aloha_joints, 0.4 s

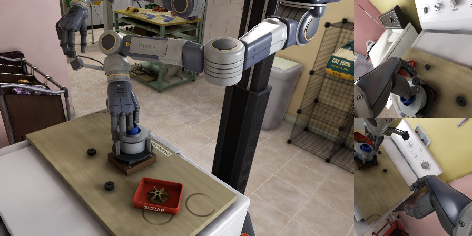R joints 80 94 -82 99 100 -61 -9, 484 -324 273, 0 0 -100, 88 47 0, 46, tips 15 17 124, 23 77 125, 6 77 125, -10 40 66, -22 39 59. L joints -8 78 -86 56 48 -108 123, 554 3 143, 0 0 -100, -45 -89 0, 28, tips 15 -25 125, 24 -68 125, 7 -68 125, -10 -40 66, -21 -39 60. Torso joints 723. Base. Camera 913 550 567, -64 -59 -49, -71 70 7
[-0.144, 1.367, -1.503, 0.973, 0.836, -1.892, 2.147, 0.29, 0.015, -0.025, 0.125, 0.024, -0.068, 0.125, 0.007, -0.068, 0.125, -0.010, -0.040, 0.066, -0.021, -0.039, 0.060, 1.395, 1.633, -1.428, 1.728, 1.753, -1.059, -0.165, 0.47, 0.015, 0.017, 0.124, 0.023, 0.077, 0.125, 0.006, 0.077, 0.125, -0.010, 0.040, 0.066, -0.022, 0.039, 0.059, 0.723, 0.000, 0.000, 0.000]

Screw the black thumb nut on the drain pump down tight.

[-0.144, 1.367, -1.505, 0.974, 0.835, -1.889, 2.139, 0.20, 0.015, -0.032, 0.125, 0.024, -0.063, 0.125, 0.007, -0.063, 0.125, -0.010, -0.040, 0.065, -0.021, -0.039, 0.060, 1.395, 1.632, -1.428, 1.728, 1.753, -1.059, -0.165, 0.48, 0.015, 0.016, 0.124, 0.023, 0.077, 0.125, 0.006, 0.078, 0.125, -0.010, 0.040, 0.066, -0.021, 0.039, 0.059, 0.723, 0.000, 0.000, 0.000]
